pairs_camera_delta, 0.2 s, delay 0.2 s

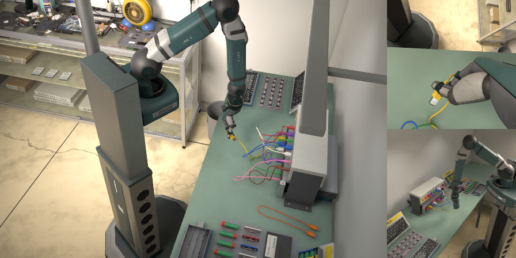R 181 24 1636, 31 93 18, -42 -4 91, 0, tips 46 46 118, 21 47 121, 5 40 64. Base. Camera 1255, 0 -72 -69

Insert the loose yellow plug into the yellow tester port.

position x=+47 y=-60 z=+30 rotation rx=+0.1 ry=-15.2 rz=-14.3 thumb thumb_x=-11 thumb_y=+5 thumb_z=+0 index index_x=+0 index_y=-3 index_z=-2 middle middle_x=+0 middle_y=+0 middle_z=+0 | base forward=+0 left=+0 turn_left=+0.0
